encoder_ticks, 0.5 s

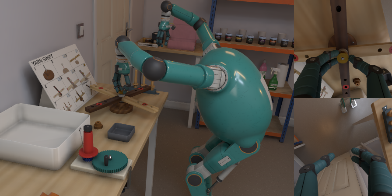R joints 151 96 -89 107 120 -109 -19, 420 -320 237, 1 1 -100, 41 91 1, 42, tips 0 -30 145, 12 29 147, -12 29 147. L joints 120 80 -72 104 -75 97 -160, 504 256 104, 0 1 -100, -84 53 1, 23, tips 0 22 145, 12 -18 146, -12 -18 147. Torso joints 357. Base. Camera 78 1530 617, 21 -90 -38, -97 -25 6
3772,3138,1038,3264,3413,805,1831,42,0,-30,145,12,29,147,-12,29,147,3408,2962,1224,3233,1195,3154,228,23,0,22,145,12,-18,146,-12,-18,147,357,0,0,2048

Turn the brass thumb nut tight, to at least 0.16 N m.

3772,3139,1038,3265,3413,805,1831,42,0,-29,145,12,29,147,-12,29,147,3429,2963,1196,3236,1204,3140,800,25,0,22,145,12,-21,146,-12,-19,147,357,0,0,2048
